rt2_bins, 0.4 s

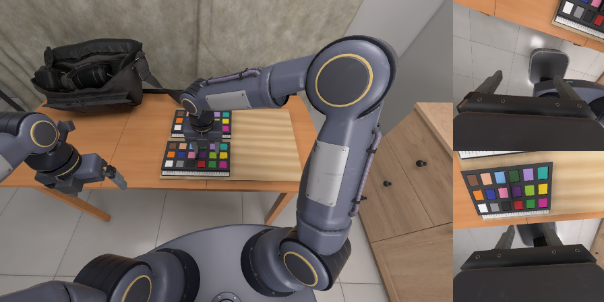R 412 -8 178, 0 0 -100, -19 -98 0, 59. L 288 278 252, 0 0 -100, 0 -100 0, 110. Base. Camera 41 -11 717, 55 -10 -83, -17 -99 0

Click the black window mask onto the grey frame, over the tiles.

0 127 127 128 128 128 128 117 128 128 128 128 128 128 0 128 128 128
